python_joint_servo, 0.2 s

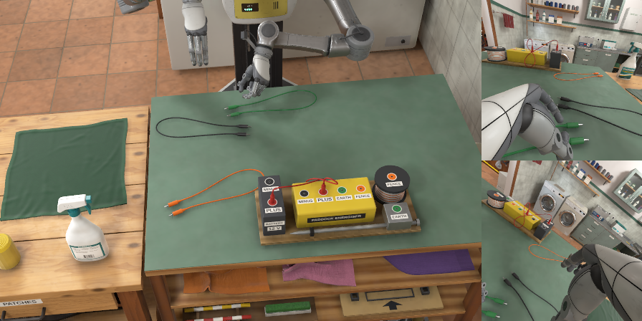R joints 94 64 -46 81 -103 97 -145, 660 -236 297, 0 0 -100, 100 0 0, 104, tips 9 -10 133, 25 112 135, 7 113 135, -11 113 131. L joints 72 30 -69 120 26 -83 132, 618 -116 57, 21 -63 -74, -95 -30 -2, 8, tips 17 -34 122, 18 -68 124, 7 -46 80, -11 -43 72. Torso joints 560. Base. Camera 2189 -179 1459, -67 2 -74, 7 100 -4
right.servo_j([1.640, 1.111, -0.798, 1.416, -1.804, 1.695, -2.524])
right.gripper.move(0.104)
right.move_thumb(0.009, -0.010, 0.133)
right.move_index(0.025, 0.112, 0.135)
right.move_middle(0.007, 0.113, 0.135)
right.move_ring(-0.011, 0.113, 0.131)
left.servo_j([1.250, 0.532, -1.198, 2.090, 0.447, -1.451, 2.312])
left.gripper.move(0.008)
left.move_thumb(0.017, -0.034, 0.122)
left.move_index(0.018, -0.068, 0.124)
left.move_middle(0.007, -0.046, 0.080)
left.move_ring(-0.011, -0.043, 0.072)
torso.move(0.560)
base.move(0.000, 0.000, 0.000)

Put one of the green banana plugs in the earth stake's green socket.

right.servo_j([1.641, 1.111, -0.798, 1.416, -1.804, 1.696, -2.524])
left.servo_j([1.241, 0.467, -1.234, 2.008, 0.409, -1.417, 2.327])
left.gripper.move(0.007)
left.move_thumb(0.017, -0.033, 0.122)
left.move_index(0.018, -0.068, 0.123)
left.move_middle(0.007, -0.047, 0.080)
